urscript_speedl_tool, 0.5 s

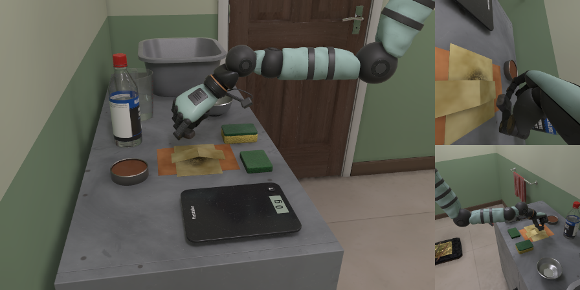R -86 424 908, -38 84 38, -66 3 -75, 11, tips 14 27 109, 22 61 110, 5 45 63, -12 42 56, -28 40 51. Base. Camera 480, 0 45 89, 100 -1 0

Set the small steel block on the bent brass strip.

speedl(in_tool([0.059, 0.013, -0.005, 0.04, 0.06, -0.02]), a=5)
rq_move(255)
set_thumb([0.000, 0.000, 0.000])
set_index([0.000, 0.000, 0.000])
set_middle([0.000, 0.000, 0.000])
set_ring([0.000, 0.000, 0.000])
set_little([0.000, 0.000, 0.000])
set_base([0.000, 0.000, 0.000])
